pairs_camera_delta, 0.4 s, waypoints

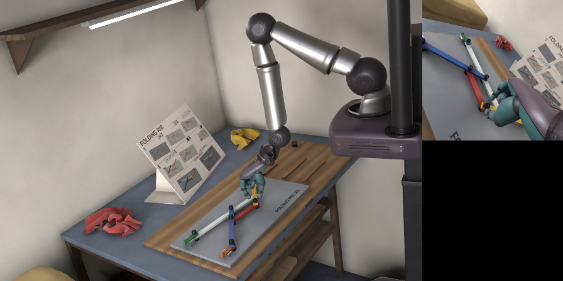R 150 190 1638, 19 91 38, -96 9 25, 11, tips 15 29 124, 15 66 126, 6 43 74, -10 40 66, -22 39 59. Base. Camera 1661, -18 -91 -38

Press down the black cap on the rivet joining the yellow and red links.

position x=+2 y=+11 z=+5 grip=+1 thumb thumb_x=+0 thumb_y=-1 thumb_z=+0 index index_x=+0 index_y=+0 index_z=-1 middle middle_x=+0 middle_y=+0 middle_z=-1 ring ring_x=+0 ring_y=+1 ring_z=+0 little little_x=+0 little_y=+0 little_z=+0 | base forward=+0 left=+0 turn_left=+0.0
